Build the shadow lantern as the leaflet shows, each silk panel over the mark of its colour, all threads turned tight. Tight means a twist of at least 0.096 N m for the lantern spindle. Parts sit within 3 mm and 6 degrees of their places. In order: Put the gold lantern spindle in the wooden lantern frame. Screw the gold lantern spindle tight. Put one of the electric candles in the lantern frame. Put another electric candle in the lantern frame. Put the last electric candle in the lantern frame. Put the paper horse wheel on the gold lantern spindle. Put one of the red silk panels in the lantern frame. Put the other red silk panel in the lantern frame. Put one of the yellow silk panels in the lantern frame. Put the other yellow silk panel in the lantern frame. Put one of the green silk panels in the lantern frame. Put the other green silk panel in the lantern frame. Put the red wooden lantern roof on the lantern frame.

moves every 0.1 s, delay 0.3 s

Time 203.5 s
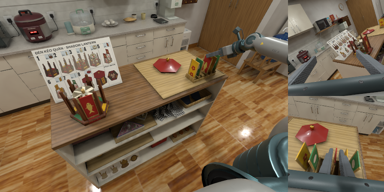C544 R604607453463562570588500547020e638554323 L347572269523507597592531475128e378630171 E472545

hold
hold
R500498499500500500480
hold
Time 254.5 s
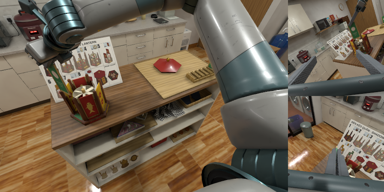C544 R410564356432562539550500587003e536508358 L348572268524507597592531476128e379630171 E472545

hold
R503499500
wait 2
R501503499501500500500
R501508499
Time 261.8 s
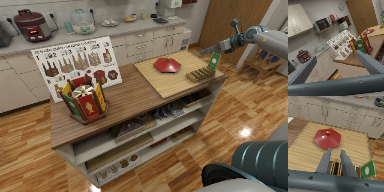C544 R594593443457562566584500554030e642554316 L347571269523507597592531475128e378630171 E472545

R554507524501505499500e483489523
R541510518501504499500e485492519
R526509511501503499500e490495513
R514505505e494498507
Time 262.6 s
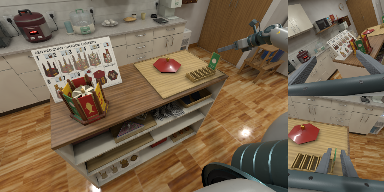C544 R624598457463562569588500547030e636550326 L347572269523507597592531475128e378630171 E472545

hold
R497504502500501500490
R494510505
R491520511
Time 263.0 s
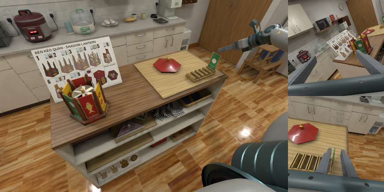C544 R624598457463561570588500547030e636549326 L347572269523507597592531475128e378630171 E472545

R489526514
R490527515
R492523513
R496514508
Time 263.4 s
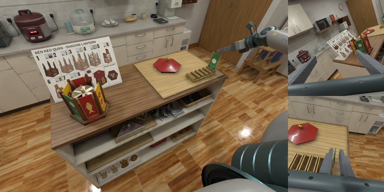C544 R622603460463562570589500546020e633550330 L347572269523507597592531476128e378630171 E472545

R498506503
hold
hold
hold
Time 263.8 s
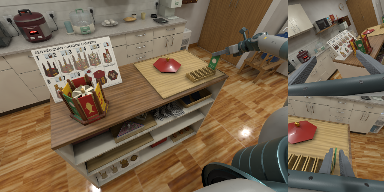C544 R620609463463562570589500546020e629551334 L347572268523507597592531475128e378630171 E472545

R499499499500500500480
hold
R500498499
hold
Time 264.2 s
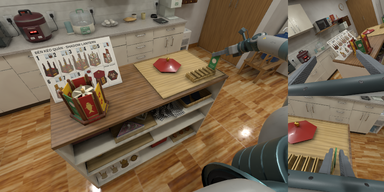C544 R620609464464562570589500546008e629551334 L347572269523507597592531475128e378630171 E472545

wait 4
R499498498
R498497498
hold
R498497498
hold
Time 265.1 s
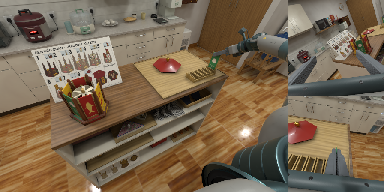C544 R620609464464562570589500546003e629551334 L347572269523507597592531475128e378630171 E472545

hold
hold
R499491498
R499482498
R500468498
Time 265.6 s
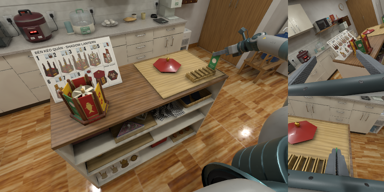C544 R619609463464562570589500546003e629551334 L347572269523507597592531475128e378630171 E472545

R497457498
R484452493500498500500
R468453486500496500500
R451461479500495500500
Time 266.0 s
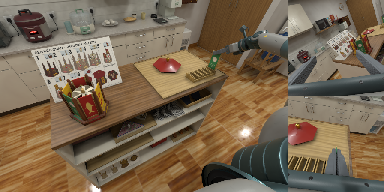C544 R619604463464562570589500546003e630549333 L347572269523507597592531475128e378630171 E472545

R439469475500494500500
R431478472500493500500
R427482471500493501500
R426485470500493501500
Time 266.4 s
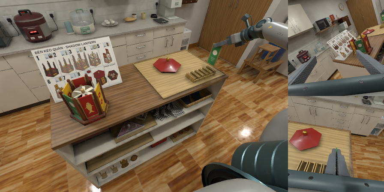C544 R610590460462562568587500549003e635547327 L347572269523507597592531475128e378630171 E472545

R426486470500493501500
R426486469500493500500
R426487469500493500500
R426487470500493500500
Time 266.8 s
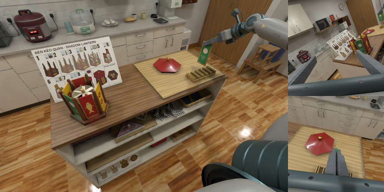C544 R587585451457562566584500555003e637548324 L347572269523507597592531475128e378630171 E472545

R427487470500494501500
R427487470500494501500e490486511
R426487470500493501500
R426486470500493500500
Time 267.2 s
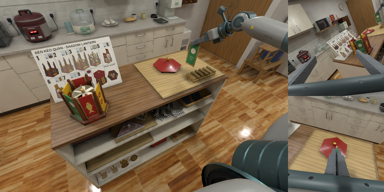C544 R564581442453562563580499560003e636547326 L347572269523507597592531476128e378630171 E472545

R427487469500493500500
R427487469500494500500
R427487470500494501500e475477523
R427488470500494501500e472474524
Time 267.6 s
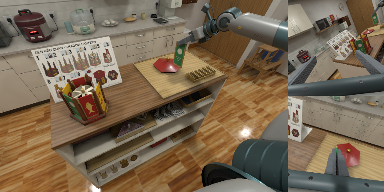C544 R542578433449562560576500565003e632541330 L347572269523507597592531476128e378630171 E472545

R427488470500493500500e469473525
R427487470500493500500e465473526
R427487469500493500500e460473527
R427487469500494500500e457474527
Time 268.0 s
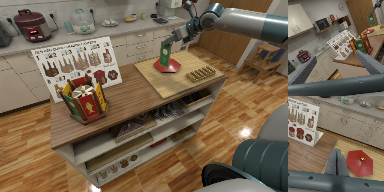C544 R519574424445562556572500570003e624534338 L347572269523507597592531476128e378630171 E472545

R428487470500494500500e455474526
R428488470500494501500e452475525
R428488470500494501500e449476524
R428488470500493501500e446476522
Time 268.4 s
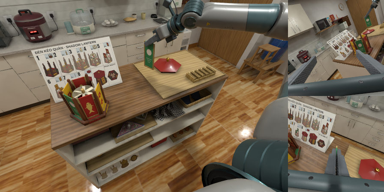C544 R496570415442562553567499575003e611526346 L347572268523507597592531476128e378630171 E472545

R428487469500493500500e444476520
R428487470500493500500e441477518
R428487470500494500500e439481517
R428488470500494501500e437482514
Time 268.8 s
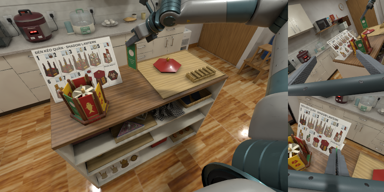C544 R474567406438562549562500579003e595518353 L347572268523507597592531476128e378630171 E472545

R429489470500494501500e437484512
R433491471500494501500e439486509
R439494474500494501500e443490507
R452499479
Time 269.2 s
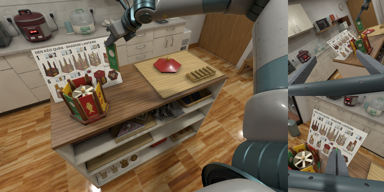C544 R451563397435562544556500583003e576511357 L347572268523507597592531476128e379630171 E472545

R467504485500496501500
R482505491
hold
hold
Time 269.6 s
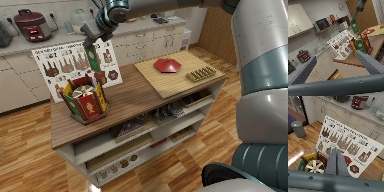C544 R432562390433562540551500586003e561509359 L347572268523507597592531476128e379630171 E472545

hold
hold
hold
hold
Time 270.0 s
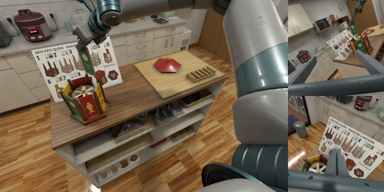C544 R429563388432562539550500587003e559510359 L347572268523507597592531476128e379630171 E472545

R503500500
R504500500
hold
R503500500
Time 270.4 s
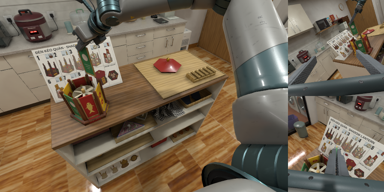C544 R429563388432562539550500587003e559510359 L347572268524507597592531476128e379630171 E472545

hold
hold
R502503500
R502508500
R502512499
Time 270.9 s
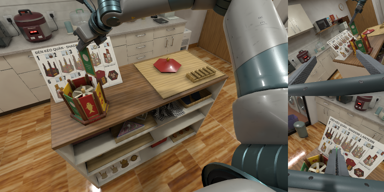C544 R429564388432562539550500587003e560510360 L347572268523507597592531476128e379630171 E472545

R502515499
R502519499
R502524500e496513505
R502528499
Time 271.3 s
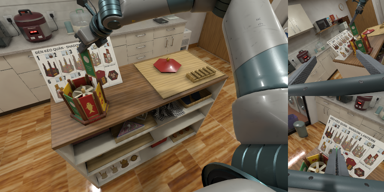C544 R429567388432562539550500587003e560512360 L347572268523507597592531476128e379630171 E472545

R501529499
R501532499
R502535499
R502541500e495528509
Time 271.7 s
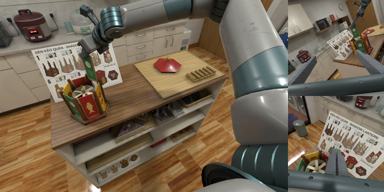C544 R429575388432562539550500587003e559516362 L347572268523507597592531476128e379630171 E472545

R502547500500500500500e495532509
R502549500e494534509
R502548499e493535508
R501540499
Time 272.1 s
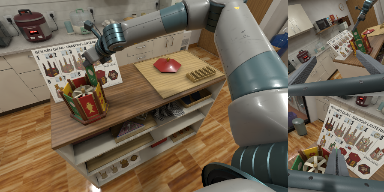C544 R429587389432562539550500587003e558525365 L347572268523507597592531476128e379630171 E472545

R502532499
R502523499
R502516499
R502510499
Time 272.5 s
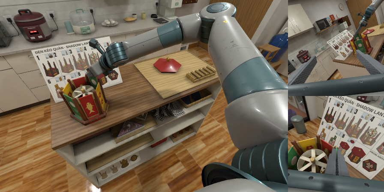C544 R429601388432562539550500587003e557535367 L347572268523507597592531476128e379630171 E472545

hold
hold
hold
hold
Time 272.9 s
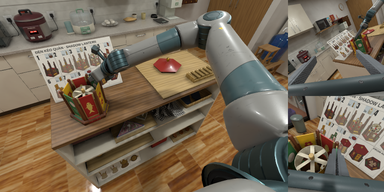C544 R429606388432562539550500587003e557539368 L347572268523507597592531476128e379630171 E472545

R501499500500500500517
hold
hold
hold
R501495499
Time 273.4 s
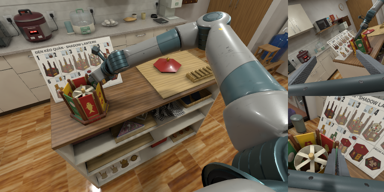C544 R429606388432562539550500587020e557539368 L347572268523507597592531476128e379630171 E472545

R501487499
R504475501500501500500e501481497
R507461504500503500500e505471495
R520460513501507500500e513472494
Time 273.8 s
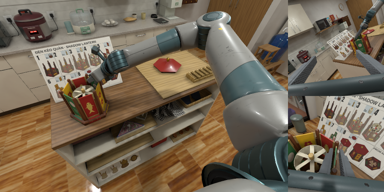C544 R429605388432562539550500587020e557538368 L347572268523507597592531476128e379630171 E472545

R537471526501512500500e525482494
R553487538501516500536e536496495
R562499546501517501500e541506495
R566506549501517501500e541512495
